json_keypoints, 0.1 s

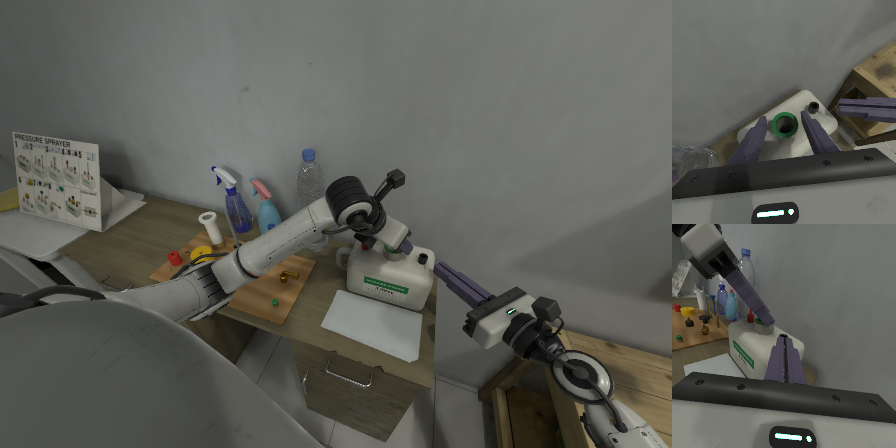R 568 65 159, 48 86 -17, 87 -49 0, 3. L 575 184 176, 63 -14 -76, -20 -98 1, 63. Base. Head 36 40. Camera 139 49 594, 62 44 -64, 58 -81 0
{"right": {"points": [510.1, -38.2, 179.8, 557.8, 70.6, 159.2, 578.1, 59.3, 159.2]}, "left": {"points": [498.6, 199.9, 267.3, 566.3, 143.1, 176.2, 582.8, 224.1, 175.5]}, "base": [0.0, 0.0, 0.000], "head": [0.620, 0.699]}

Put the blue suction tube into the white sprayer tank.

{"right": {"points": [510.3, -38.3, 180.2, 556.6, 71.3, 159.6, 579.8, 58.3, 159.6]}, "left": {"points": [494.4, 200.6, 272.3, 562.1, 143.8, 181.2, 578.7, 224.8, 180.5]}, "head": [0.618, 0.699]}
